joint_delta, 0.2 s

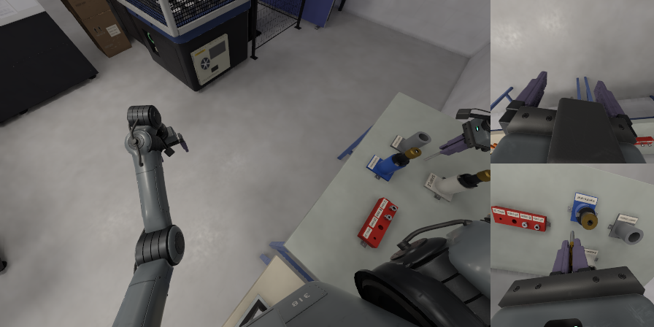R joints -15 130 -73 81 2 48 -119, 153 -808 295, 0 0 -100, 67 -74 0, 9. L joints 46 -12 -6 64 -12 -112 24, 636 86 221, 0 0 -100, 0 -100 0, 94. Torso joints 550. Camera 215 -28 802, 38 -19 -90, -45 -89 0

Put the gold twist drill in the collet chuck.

R418471541411572539357491 L499500501501500500500500
